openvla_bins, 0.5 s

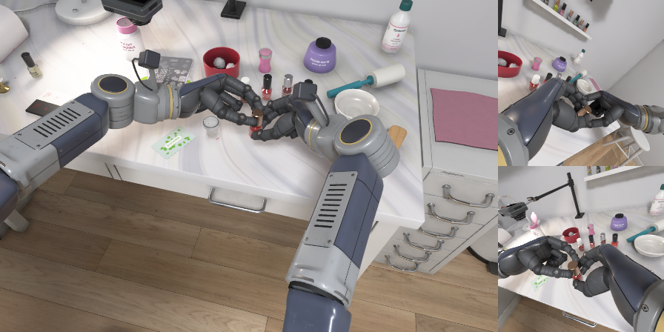R 20 -71 650, -74 24 62, 24 -77 59, 16, tips 14 31 124, 25 62 125, 7 61 125, -10 43 55, -22 42 50. L 9 -95 630, 87 48 7, -37 75 -55, 14, tips 15 -28 125, 23 -58 125, 7 -56 125, -10 -40 64, -21 -39 58. Camera 585, 1 -59 -81

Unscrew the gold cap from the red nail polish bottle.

128 128 128 128 128 128 3 129 129 128 128 128 128 128 128 128 128 128 128 128 128 128 128 128 128 128 128 128 1 129 125 127 128 130 127 128 130 127 128 127 123 127 127 124
